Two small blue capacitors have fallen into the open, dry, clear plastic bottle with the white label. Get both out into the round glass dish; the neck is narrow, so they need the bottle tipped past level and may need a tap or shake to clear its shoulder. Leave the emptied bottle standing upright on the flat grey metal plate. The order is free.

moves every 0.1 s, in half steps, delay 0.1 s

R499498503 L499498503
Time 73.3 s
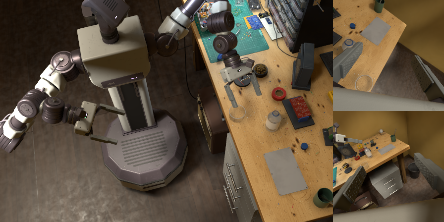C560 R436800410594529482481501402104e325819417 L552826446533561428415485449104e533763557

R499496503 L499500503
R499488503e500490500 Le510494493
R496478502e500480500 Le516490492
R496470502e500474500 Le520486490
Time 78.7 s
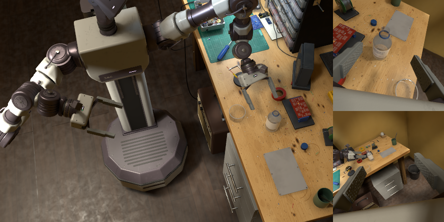C560 R436787410594529482481501402104e325807417 L574855459537558427411500455104e547754512

R498460501e502464499 Le524502508
R499458503e500460500 Le525502510
R497456504e500458500 L497500504e524504513
R496454502e500458500 Le524504513
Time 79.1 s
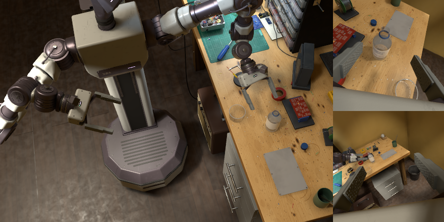C560 R436779410594529482481501402104e325799417 L574855459537557427411500455104e552754514

R496452502e502456499 Le522504514
R496450502e502454499 Le520504514
R497450504e502454499 Le519504515
R497450504e502454499 Le517504516
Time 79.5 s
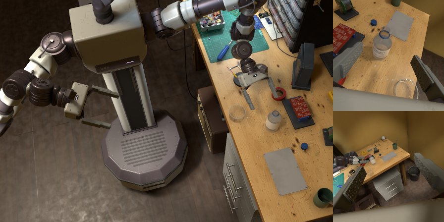C560 R436768410594529482481501402104e325787417 L574856459537558427411500455104e558755518

R497452504e502456499 Le515504517
R496452502e502456499 Le514504520
R496452502e500456500 Le512504521
R496452502e500456500 Le511504522
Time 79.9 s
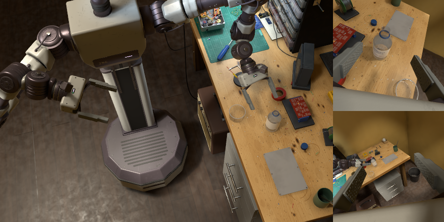C560 R436759410594529482481501402104e325778417 L574856459537557427411500455104e560756522

R496456502e500458500 Le509504522
R496460502e500462500 L496496502e506504521
R496462502e500464500 Le503504521
R496466502e500468500 Le502504517
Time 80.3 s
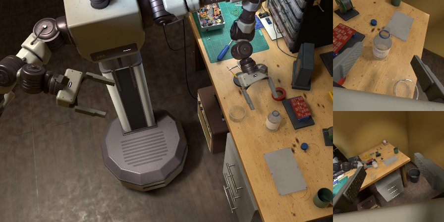C560 R436751410594529482481501402104e325770417 L574855459537557427411500455104e562756526

R496468502e502472499 Le501502515
R496472502e502476499 Le500502513
R497476504e502480499 L498496501
R497480504e502482499
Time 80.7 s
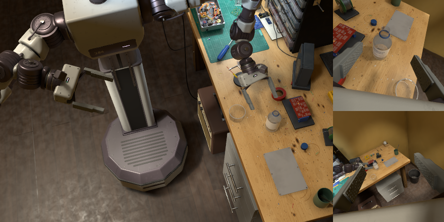C560 R436746410594529482481501402104e325765417 L573855459537558427411500455104e562757529

R496486502
R496490502
L496496502
hold
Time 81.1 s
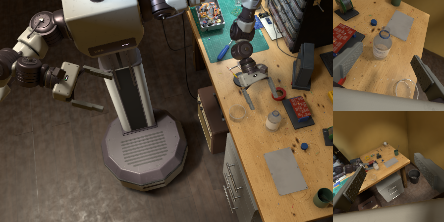C560 R436743410594529482481501402104e325762417 L574855459537558427411500455104e562757530

hold
L498500501497498499486
L502516495493488495500
L506532486486476489500
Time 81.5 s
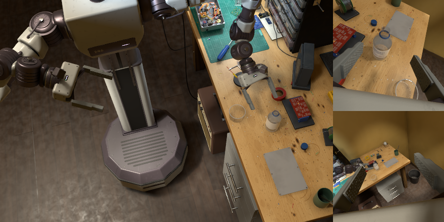C560 R436743410594529482481501402104e325762417 L574857459540556427412500453095e561761531

L509540482482468486500
L512538483481466485500
L517532485480466483500
L521530483481468485500
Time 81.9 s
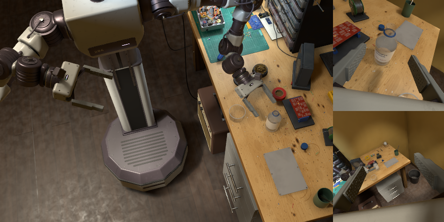C560 R436743410594529482481501402104e325762417 L577864455560542432425501434090e554789540

L526532476485474487500
L532534466489482492500
L540534463
L542526464497496499500
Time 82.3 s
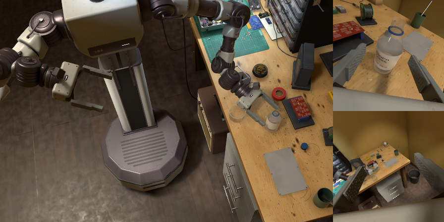C560 R436743410594529482481501402104e325762417 L582871449571533438434500425090e547805539

L535518472
L523512480
L513504489
hold
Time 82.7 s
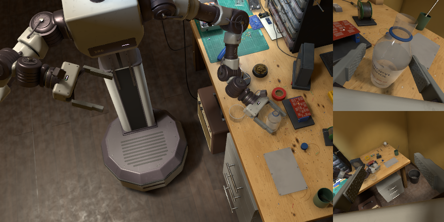C560 R436743410594529482481501402104e325762417 L589875443572532438435500424090e545810534

hold
hold
hold
L499500498500500500460
L503500496
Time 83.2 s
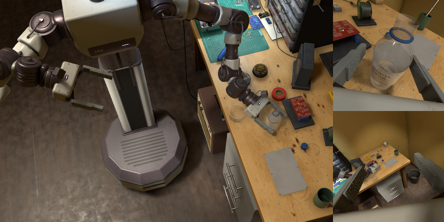C560 R436743410594529482481501402104e325762417 L589875443571533438435500424090e545810534

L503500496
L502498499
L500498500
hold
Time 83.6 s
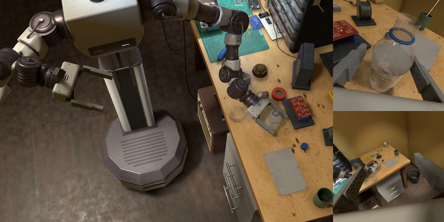C560 R436743410594529482481501402104e325762417 L590875443571533438435500424081e545810533

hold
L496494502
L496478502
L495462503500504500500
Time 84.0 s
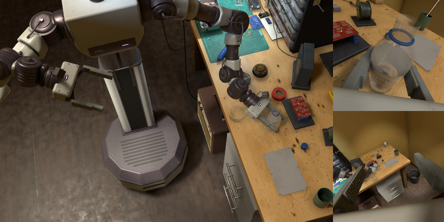C560 R436743410594529482481501402104e325762417 L590875442571533438435500424054e545810533

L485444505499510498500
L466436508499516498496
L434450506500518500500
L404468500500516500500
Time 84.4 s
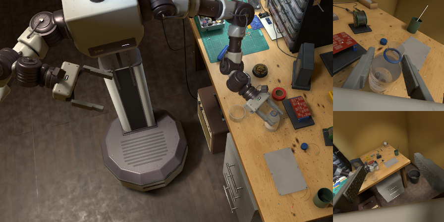C560 R436743410594529482481501402104e325762417 L586864443567532433429500429054e550801536

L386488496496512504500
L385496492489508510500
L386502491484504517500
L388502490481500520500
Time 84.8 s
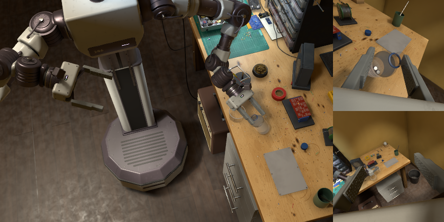C560 R436743410594529482481501402104e325762417 L562862442559533426424491435055e546807539

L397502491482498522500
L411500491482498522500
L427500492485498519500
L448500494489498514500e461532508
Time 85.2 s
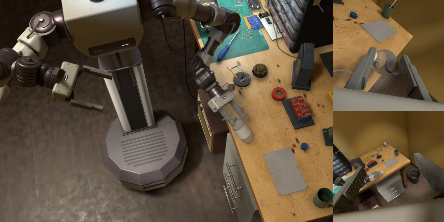C560 R436743410594529482481501402104e325762417 L544863440556533424428473436050e536819541

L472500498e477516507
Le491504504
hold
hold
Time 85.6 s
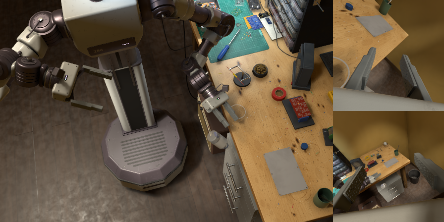C560 R436743410594529482481501402104e325762417 L540863440555533423429469436050e533821542

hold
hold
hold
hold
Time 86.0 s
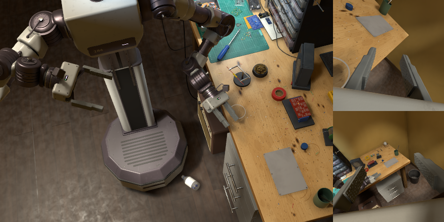C560 R436743410594529482481501402104e325762417 L541863440555533423429469436050e533821542

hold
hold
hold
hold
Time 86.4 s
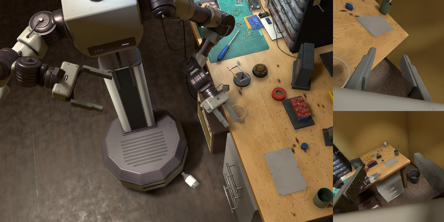C560 R436743410594529482481501402104e325762417 L541863440555533423429469436050e533821542

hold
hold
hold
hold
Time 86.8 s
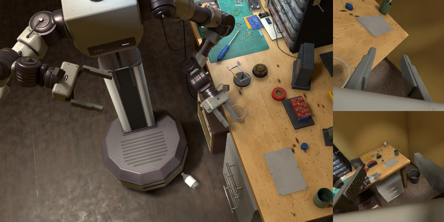C560 R436743410594529482481501402104e325762417 L541863440555533423429469436050e533821542

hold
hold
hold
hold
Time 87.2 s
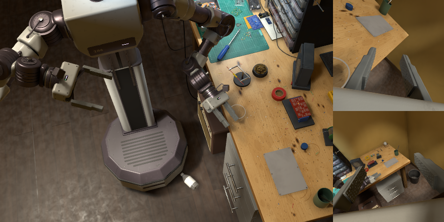C560 R436743410594529482481501402104e325762417 L541863440555533423429469436050e533821542

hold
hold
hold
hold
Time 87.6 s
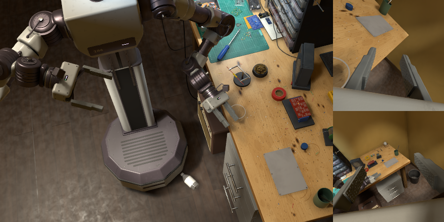C560 R436743410594529482481501402104e325762417 L541863440555533423429469436050e533821542

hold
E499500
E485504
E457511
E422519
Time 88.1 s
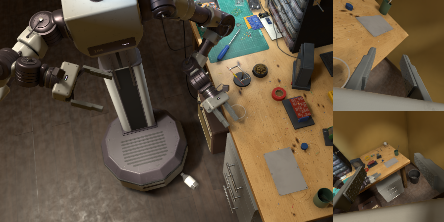C560 R436743410594529482481501402104e325762417 L541863440555533423429469436050e533821542

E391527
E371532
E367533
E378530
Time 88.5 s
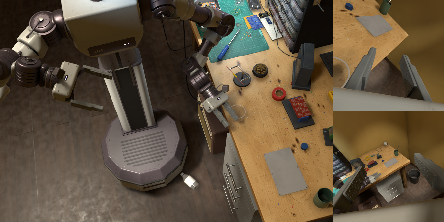C560 R436743410594529482481501402104e325762417 L541863440555533423429469436050e533821542

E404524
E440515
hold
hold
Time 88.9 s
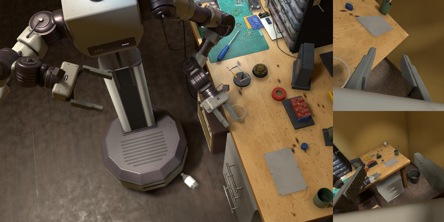C560 R436743410594529482481501402104e325762417 L541863440555533423429469436050e533821542

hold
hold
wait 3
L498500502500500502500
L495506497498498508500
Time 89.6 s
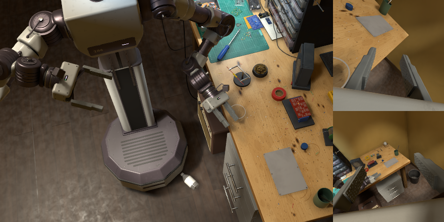C560 R436743410594529482481501402104e325762417 L540863440555533423429469436050e533821542

L492512492497494514500
L488520489493492523500e480518497
L485528484491488531500e475522500
L481536483492486537500e472524498
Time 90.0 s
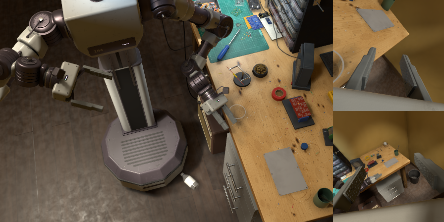C560 R436743410594529482481501402104e325762417 L539866438554536424436459435050e531823541

L480542481490482545500e469528493
L477546483490476551500e465532492
L475552484489470555500e457534490
L473558486491466559500e451536489
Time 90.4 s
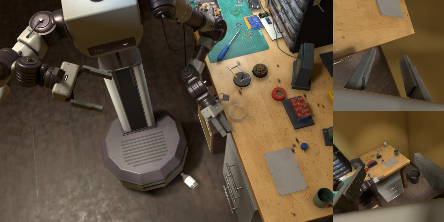C560 R436743410594529482481501402104e325762417 L534877433551550430468436431050e522830540

L472562489492462564500e449534488
L472564498494456564500e447536488
L468566505495448565500e442534485
L466568513497444565500e438534484
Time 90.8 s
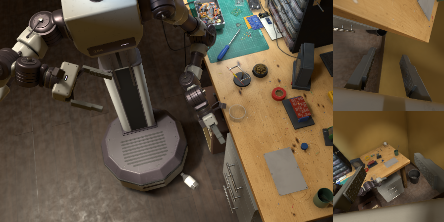C560 R436743410594529482481501402104e325762417 L529888432545566440512428431050e514835539

L463568520498440563500e436530483
L460570530502436562500e434528485
L457564537506434557500e433526480
L455560545508432553500e433524480
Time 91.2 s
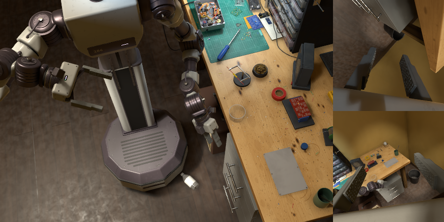C560 R436743410594529482481501402104e325762417 L522902436535583457567446449050e501842536

L450558550511432550500e435520481
L449552552514436544500e437516479
L444546555516438538500e439514480
L444540555517442535500e441510480
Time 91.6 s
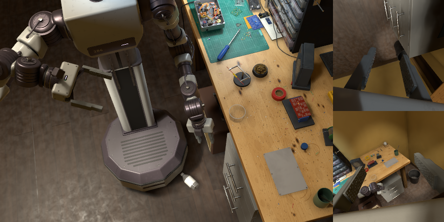C560 R436743410594529482481501402104e325762417 L511915447518596480597479489050e485846532

L447532553518446529500e449508482
L452526549517452524500e455506483
L455522545516458520500e460504485
L462518539515466516500
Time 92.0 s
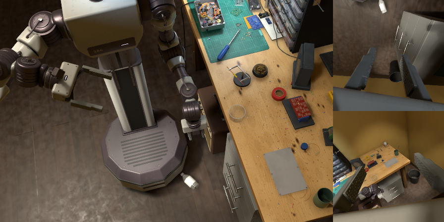C560 R436743410594529482481501402104e325762417 L500921457505600496598496521050e476847530

L468512532512474511500
L477508521508480508500
L484504515507488506500
hold
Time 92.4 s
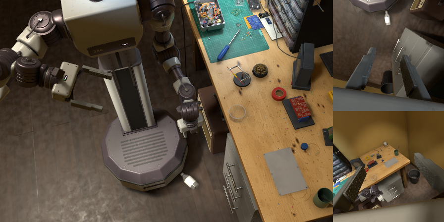C560 R436743410594529482481501402104e325762417 L495923461499600503594500535050e470847528

hold
hold
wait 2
L503500503
hold
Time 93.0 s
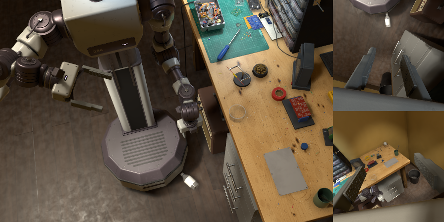C560 R436743410594529482481501402104e325762417 L495923461499600503593500536050e470847528

L503500503
hold
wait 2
R501502504 L500502502
R501508504e502510498 L500508502e507510497
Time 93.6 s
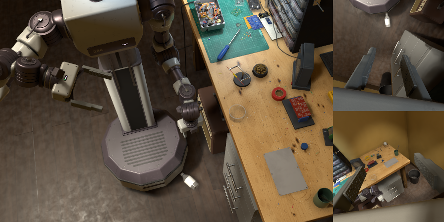C560 R436743410594529482481501402104e325762417 L495923462499600503593500536050e470847528

R501516504e502518498 L502516502e507520497
R502524502e502526498 L502524500e502528498
R502530502e502534498 L502530500e500534498
R502538502e500542500 L500538502e500540498
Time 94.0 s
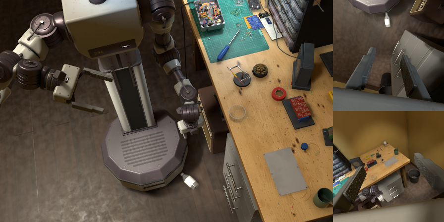C560 R436747410594529482481501402104e325765417 L495927462499600503593500536050e471850528

R501546504e500548500 L502546502e504544499
R501552504e498552502 L500554502e506544499
R501552504e500552502 L502552502e506544499
R502544502e500546500 L500544500e504544499
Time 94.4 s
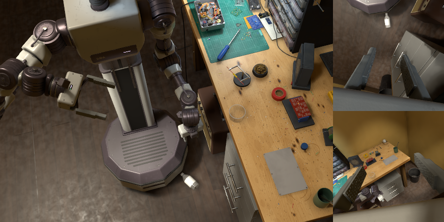C560 R436757410594529482481501402104e324775417 L495937462499600504593500536050e472859528

R502540502e502544498 L502540502e500544498
R500542502e502544498 L500542502e500544498
R499542504e500546500 L500544502e500544500
R501544504e500546500 L500544502e502544498
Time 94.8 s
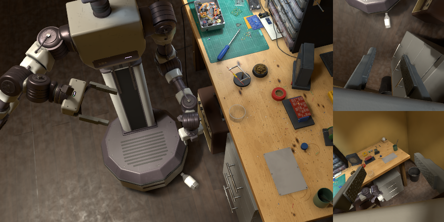C560 R436766410594529482481501402104e324784417 L495946462499600503593500536050e472867528

R501542504e502544498 L502542502e502544498
R502540502e502542498 L502540502e500544498
R502542502e500546500 L500544500e500544498
R502542502e500546500 L500544500e500544498
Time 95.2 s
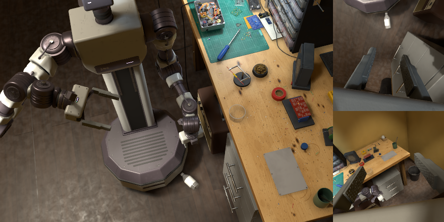C560 R436775410594529482481501402104e324792417 L495954462499600503593500536050e472876528

R501542504e502544498 L500542500e500544498
R501540504e502544498 L502540502e500544500
R501544504e500546500 L502544502e502544500
R502544502e500546500 L502544502e502544500
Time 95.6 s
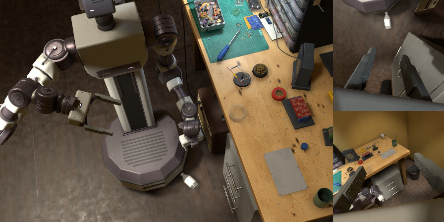C560 R436785410594529482481501402104e324803417 L495964462499600503593500536050e472887528

R502542502e500544500 L500542500e502544498
R500540502e502544498 L500540500e500544498
R500540502e502544498 L500540502e500544500
R502542502e500546500 L500544502e500544500
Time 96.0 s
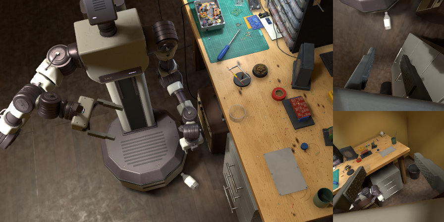C560 R436793410594529482481501402104e324810417 L496972462499600503593500536050e472894528

R501542504e500544500 L500544502e500546500
R501542504e500546500 L502544500e502546498
R501544504e502546498 L502544500e502546498
R502544502e502548498 L500544502e502544500
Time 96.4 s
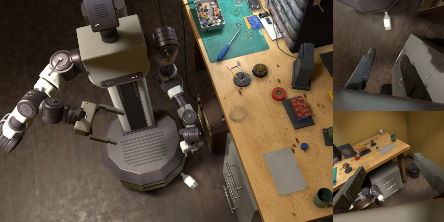C560 R436803410594529482481501402104e324821417 L496982462499600503593500536050e472905528

R502542502e502546500 L500542502e500544500
R502544502e500546500 L500544502e500544500
R502542502e500544500 L500542500e500544498
R500540502e500544500 L500542500e500544498
